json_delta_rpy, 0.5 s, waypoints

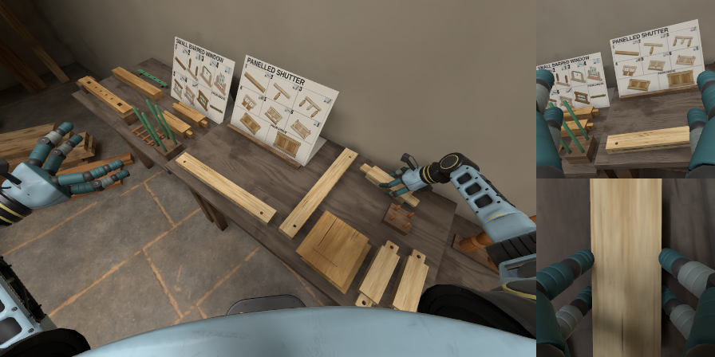R 495 -507 23, 36 26 -89, 59 -81 0, 48, tips 19 -31 130, 19 33 131, -19 33 131, -19 -32 131. L 436 316 361, 80 -60 -7, -60 -76 -25, 112, tips 19 66 131, 19 -66 131, -19 -66 131, -19 66 131. Base. Camera 123 -8 677, 56 -6 -83, -10 -100 0

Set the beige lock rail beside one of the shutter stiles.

{"right": {"position": {"x": -1.6, "y": -0.4, "z": 53.1}, "rotation": {"roll": 0.2, "pitch": 0.0, "yaw": 0.0}, "grip": 0.30, "thumb": {"thumb_x": 0.0, "thumb_y": 24.7, "thumb_z": -7.9}, "index": {"index_x": 0.0, "index_y": -40.0, "index_z": -16.0}, "middle": {"middle_x": 0.0, "middle_y": -37.6, "middle_z": -14.0}, "ring": {"ring_x": 0.0, "ring_y": 35.9, "ring_z": -13.4}}, "left": {"rotation": {"roll": 0.0, "pitch": -0.1, "yaw": 0.0}}, "base": {"forward": -0.1, "left": -0.3, "turn_left": 0.0}}
